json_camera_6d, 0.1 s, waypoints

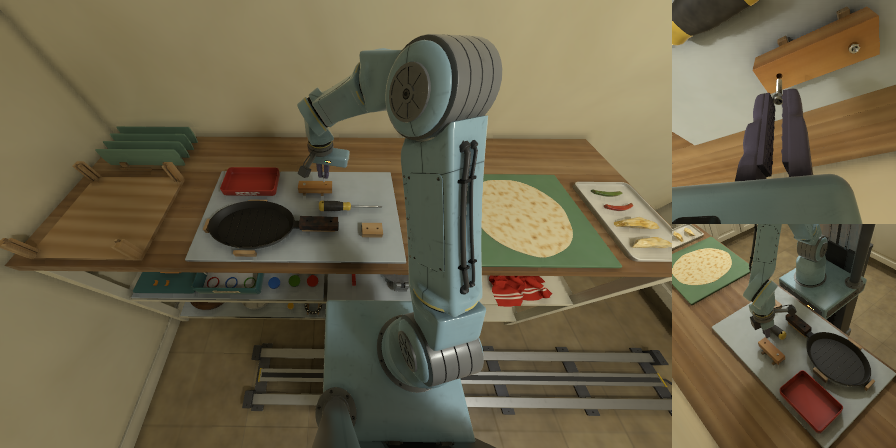R -42 -155 687, 0 55 83, -98 -18 12, 8. Camera 590, 0 -55 -83
{"arm": {"position": [-0.042, -0.155, 0.687], "rotation": [-0.219, 0.812, -0.541, -0.976, -0.185, 0.118], "gripper": 0.008}}

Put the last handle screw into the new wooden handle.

{"arm": {"position": [-0.045, -0.159, 0.705], "rotation": [-0.519, 0.711, -0.475, -0.855, -0.434, 0.285], "gripper": 0.001}}
